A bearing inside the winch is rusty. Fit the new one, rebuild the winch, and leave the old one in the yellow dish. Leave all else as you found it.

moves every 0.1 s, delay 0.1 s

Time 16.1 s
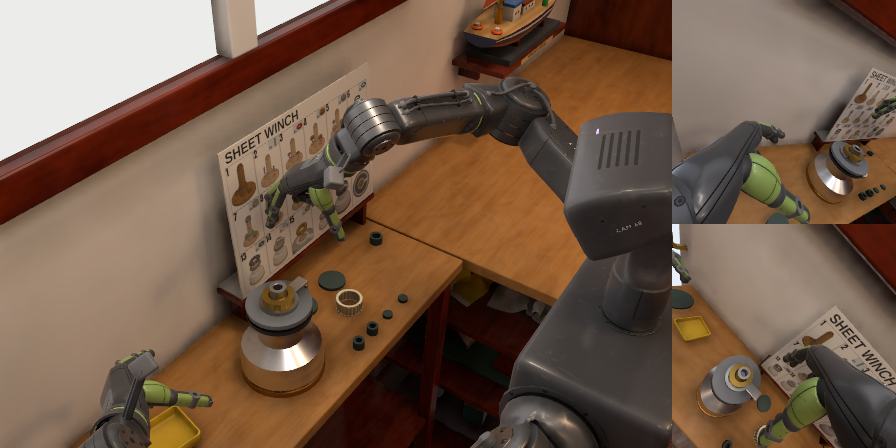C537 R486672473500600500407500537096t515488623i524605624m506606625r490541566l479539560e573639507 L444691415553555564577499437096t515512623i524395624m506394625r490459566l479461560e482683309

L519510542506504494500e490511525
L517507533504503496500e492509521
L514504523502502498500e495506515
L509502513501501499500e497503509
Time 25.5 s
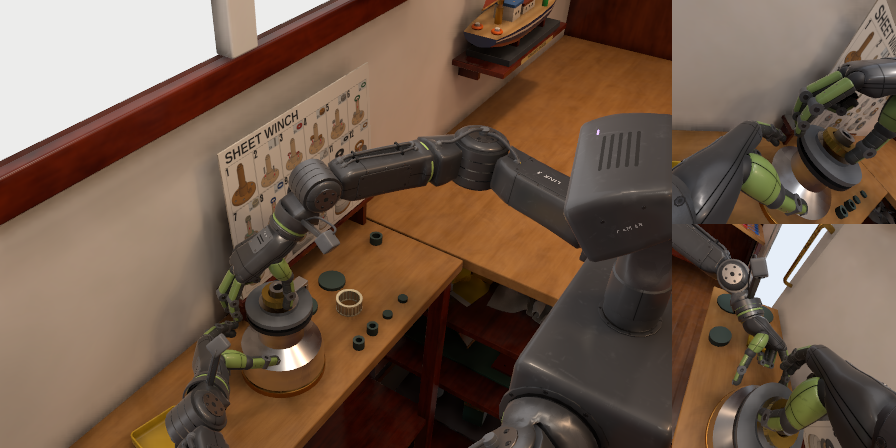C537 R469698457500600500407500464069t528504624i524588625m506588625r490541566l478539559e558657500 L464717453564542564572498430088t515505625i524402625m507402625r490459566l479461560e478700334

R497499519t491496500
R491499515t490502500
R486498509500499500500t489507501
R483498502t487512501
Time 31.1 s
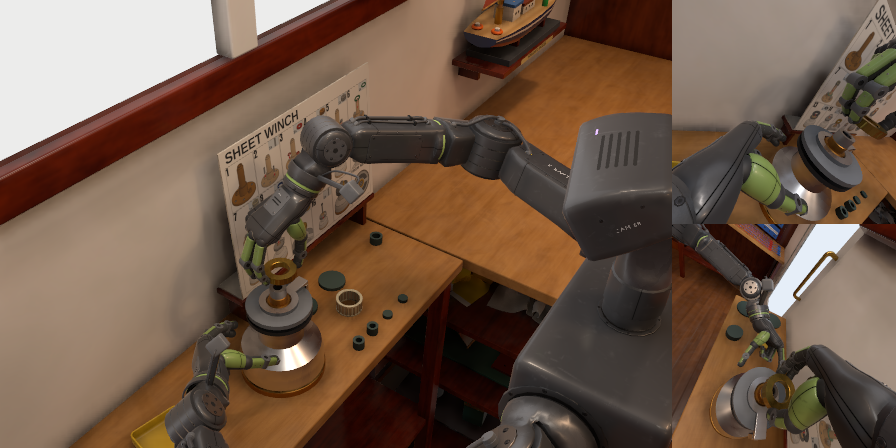C537 R476686465500600500414500448047t515513624i524575625m506575625r490543556l478541551e564654505 L464717453564542564572498430088t515505625i524402625m507402625r490459566l479461560e478700334

R527500523500516500500e532496519
R531502526500517500500t501514498e533498518
R530501526500518500500e534497516
R529504524500518500500
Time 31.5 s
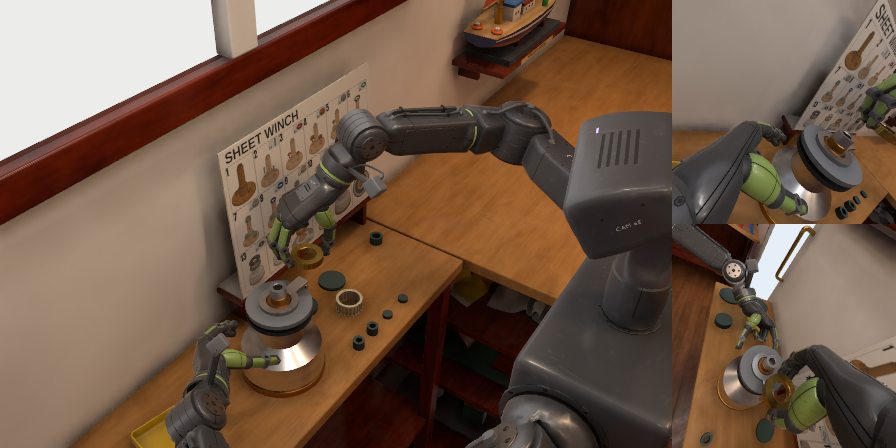C537 R488687476500600500405500470047t515513624i524575625m506575625r490543556l478541551e577652512 L464717454564542564572498430088t515505625i524402625m507402625r490459566l479461560e478700334

R527510522500518500500
R521518518500518500500
R515528513501517499500
R509538507501516499500
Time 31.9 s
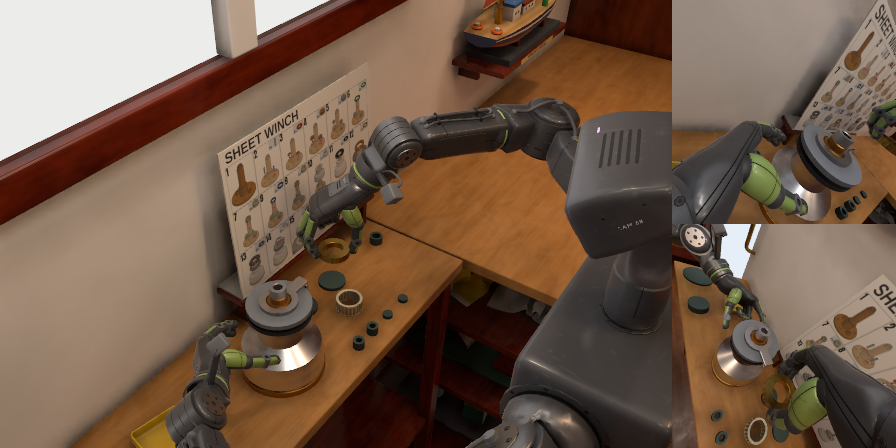C537 R498693485500600499400500497047t515513624i524575625m506575625r490543556l478541551e591653517 L464717454564542564572498430088t515505625i524402625m507402625r490459566l479461560e478700334

R504546503501516500500
R502550500500515501500e496520500
R501550499500514501500e492521498 Le500501501
R501550499501514500500e491525497
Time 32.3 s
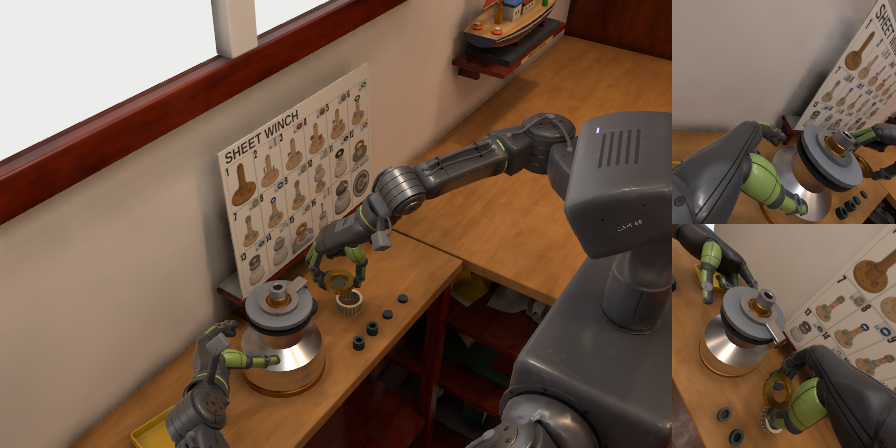C537 R499715486500600499402500521047t515513624i524575625m506575625r490543556l478541551e592661518 L464717454564542564572498430088t515505625i524402625m507402625r490459566l479461560e478700334

R502548499501513500500e489525495
R501540500500509500500
R501532500500505500500
R501521500
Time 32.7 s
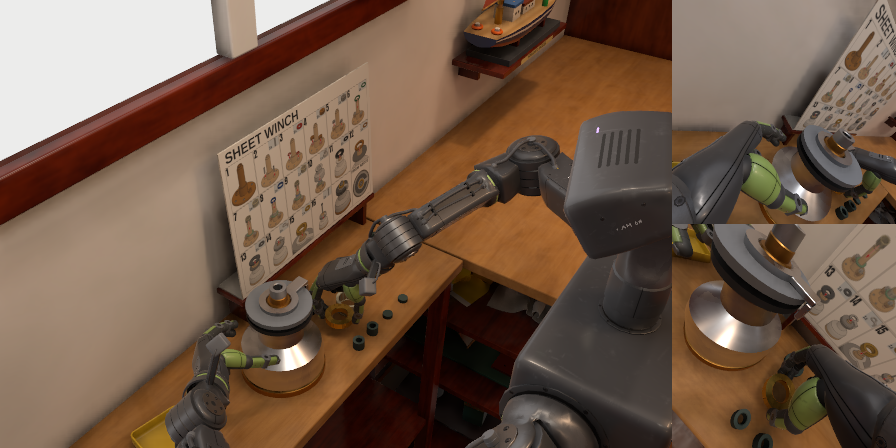C537 R499735486501600499407501536047t515513624i524575625m506575625r490543556l478541551e588671516 L464717454564542564572498430088t515505625i524402625m507402625r490459566l479461560e478700334

R502512500
R502504500
hold
R501501499
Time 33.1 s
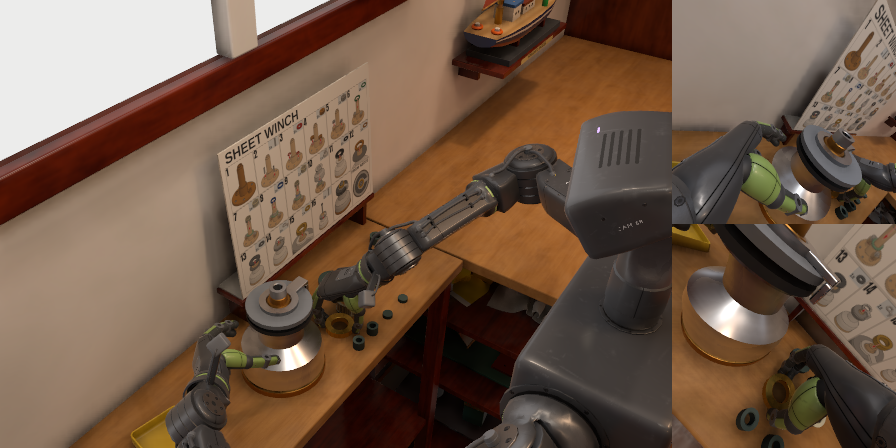C537 R499739486500600500407500537047t515513624i523575625m506575625r490543556l478541551e588675515 L464717453564542564572498430088t515505625i524402625m507402625r490459566l479461560e478700334

hold
R501499500500500500500
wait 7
Rt500514499i500494499m500494499
R501500499500499500500t500507500i500497500m500497500
R501501499t500499500i500501500m500501500
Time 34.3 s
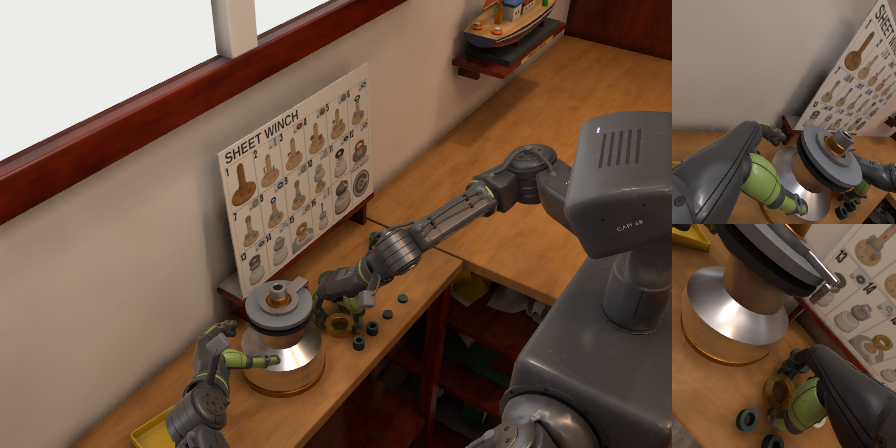C537 R499739486500600500407500537047t515513624i524575625m506575625r490543556l478541551e588675515 L464717454564542564572498430088t515505625i524402625m507402625r490459566l479461560e478700334

R501501499500498500500t500498500i500503500m500502500
R501499499t500496500i500505500m500504500
R501489500500500499500t500490500i500515500m500512500r500499502l500499502
R501479500499502500500t500482500i499523500m500521500r500499503l500499503
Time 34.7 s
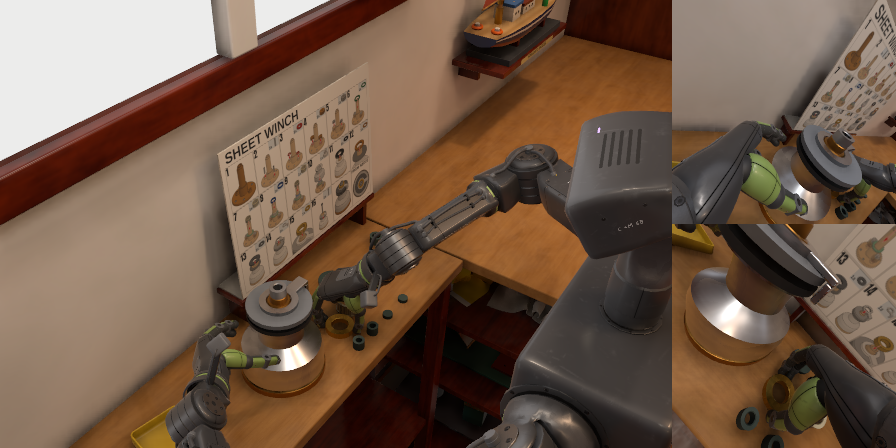C537 R499739486499600500406500535052t515510625i524577625m506578625r490543556l478541551e588675516 L464717454564542564572498430088t515505625i524402625m507402625r490459566l479461560e478700334

R500477500497503502500t500487500i500518500r500498507l500500505
R500482500494504504500t500494499i500508499r500500505l500500504
R500487501490504506500r500500503l500499502
R499490501487505508500r500500502l500500502
